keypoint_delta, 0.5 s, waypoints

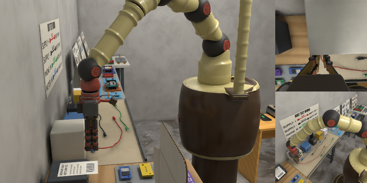R -170 481 989, -2 100 0, -15 0 99, 10. Base. Camera 538, 0 27 96, 100 1 0

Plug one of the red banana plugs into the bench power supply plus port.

R501500500502500486498500514 B500500500
